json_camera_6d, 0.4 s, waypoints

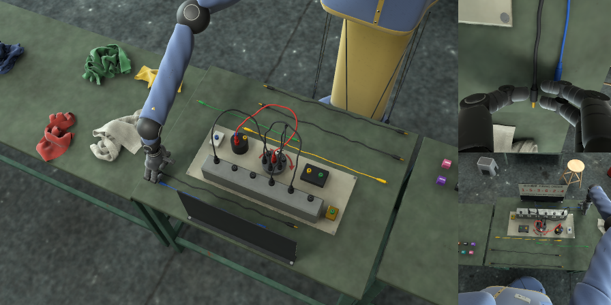R -293 82 1974, 1 48 88, -44 79 -43, 17, tips 0 -20 159, 15 20 160, -15 19 160. Base. Camera 2623, -9 -47 -88
{"arm": {"position": [-0.293, 0.082, 1.974], "rotation": [0.897, 0.384, -0.219, -0.442, 0.786, -0.432], "gripper": 0.017, "thumb": [0.000, -0.020, 0.159], "index": [0.015, 0.020, 0.160], "middle": [-0.015, 0.019, 0.160]}, "base": [0.000, 0.000, 0.000]}

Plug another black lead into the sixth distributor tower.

{"arm": {"position": [-0.298, 0.084, 1.981], "rotation": [0.897, 0.384, -0.219, -0.442, 0.786, -0.433], "gripper": 0.017, "thumb": [0.000, -0.020, 0.159], "index": [0.015, 0.019, 0.160], "middle": [-0.015, 0.020, 0.160]}, "base": [0.000, 0.000, 0.000]}
